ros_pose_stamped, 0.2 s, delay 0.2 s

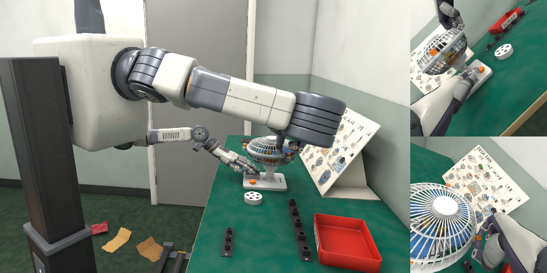R 526 -350 1012, 6 -3 -100, 88 -47 7, 3, tips 17 34 106, 18 57 108, 6 45 63, -10 43 56, -22 41 51. L 509 -124 873, 8 -17 -98, -34 92 -19, 30, tips 56 -104 74, 27 -143 97, 5 -154 101, -17 -144 98, -40 -122 85. Base. Camera -334 -716 1356, 72 63 -29, 65 -76 -1
right_pose: {position: {x: 0.5259, y: -0.3498, z: 1.0121}, orientation: {x: 0.856, y: 0.516, z: 0.018, w: 0.031}}
right_gripper: {position: 0.0025}
right_thumb: {thumb_x: 0.0171, thumb_y: 0.0338, thumb_z: 0.1063}
right_index: {index_x: 0.0184, index_y: 0.0574, index_z: 0.1078}
right_middle: {middle_x: 0.0063, middle_y: 0.0452, middle_z: 0.0632}
right_ring: {ring_x: -0.0104, ring_y: 0.0429, ring_z: 0.0562}
right_little: {little_x: -0.0220, little_y: 0.0413, little_z: 0.0509}
left_pose: {position: {x: 0.5094, y: -0.1240, z: 0.8728}, orientation: {x: -0.176, y: 0.980, z: -0.092, w: 0.025}}
left_gripper: {position: 0.0299}
left_thumb: {thumb_x: 0.0559, thumb_y: -0.1036, thumb_z: 0.0745}
left_index: {index_x: 0.0270, index_y: -0.1429, index_z: 0.0974}
left_middle: {middle_x: 0.0045, middle_y: -0.1542, middle_z: 0.1007}
left_ring: {ring_x: -0.0174, ring_y: -0.1441, ring_z: 0.0980}
left_little: {little_x: -0.0395, little_y: -0.1225, little_z: 0.0849}
base: {forward: 0.0000, left: 0.0000, turn_left: 0.000}

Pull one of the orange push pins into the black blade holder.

right_pose: {position: {x: 0.5292, y: -0.3506, z: 1.0203}, orientation: {x: 0.856, y: 0.516, z: 0.018, w: 0.031}}
right_gripper: {position: 0.0000}
right_thumb: {thumb_x: 0.0191, thumb_y: 0.0478, thumb_z: 0.0983}
right_index: {index_x: 0.0211, index_y: 0.0431, index_z: 0.0993}
right_middle: {middle_x: 0.0063, middle_y: 0.0453, middle_z: 0.0631}
right_ring: {ring_x: -0.0106, ring_y: 0.0430, ring_z: 0.0561}
right_little: {little_x: -0.0213, little_y: 0.0409, little_z: 0.0515}
left_pose: {position: {x: 0.5062, y: -0.1156, z: 0.8508}, orientation: {x: -0.176, y: 0.983, z: -0.042, w: 0.008}}
left_gripper: {position: 0.0151}
left_thumb: {thumb_x: 0.0560, thumb_y: -0.1036, thumb_z: 0.0745}
left_index: {index_x: 0.0271, index_y: -0.1352, index_z: 0.1046}
left_middle: {middle_x: 0.0055, middle_y: -0.1272, middle_z: 0.1227}
left_ring: {ring_x: -0.0167, ring_y: -0.1401, ring_z: 0.1022}
left_little: {little_x: -0.0398, little_y: -0.1233, little_z: 0.0853}
